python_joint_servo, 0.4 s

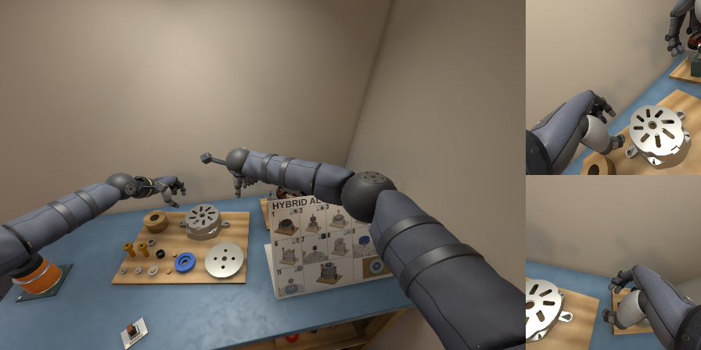R joints 83 5 -93 58 51 -68 82, 708 13 181, 4 12 -99, 96 -29 0, 37, tips 15 21 124, 23 73 125, 6 73 125, -10 40 66, -21 39 60. L joints 72 43 -83 69 82 -31 11, 713 233 151, 12 -24 -96, -94 27 -19, 24, tips 15 -20 124, 15 -73 125, 7 -44 74, -10 -40 66, -21 -39 60. Torso joints 808. Base. Camera 137 -7 673, 79 -8 -60, -10 -99 0
right.servo_j([1.453, 0.082, -1.619, 1.014, 0.886, -1.181, 1.436])
right.gripper.move(0.037)
right.move_thumb(0.015, 0.021, 0.124)
right.move_index(0.023, 0.073, 0.125)
right.move_middle(0.006, 0.073, 0.125)
right.move_ring(-0.010, 0.040, 0.066)
right.move_little(-0.021, 0.039, 0.060)
left.servo_j([1.257, 0.757, -1.448, 1.212, 1.436, -0.548, 0.196])
left.gripper.move(0.024)
left.move_thumb(0.015, -0.020, 0.124)
left.move_index(0.015, -0.073, 0.125)
left.move_middle(0.007, -0.044, 0.074)
left.move_ring(-0.010, -0.040, 0.066)
left.move_little(-0.021, -0.039, 0.060)
torso.move(0.808)
base.move(0.000, 0.000, 0.000)

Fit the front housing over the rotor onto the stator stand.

right.servo_j([1.453, 0.041, -1.643, 0.985, 0.881, -1.179, 1.493])
right.move_middle(0.007, 0.072, 0.125)
right.move_little(-0.022, 0.039, 0.059)
left.servo_j([1.238, 0.776, -1.428, 1.205, 1.479, -0.531, 0.149])
left.move_middle(0.007, -0.043, 0.074)
left.move_little(-0.021, -0.039, 0.059)
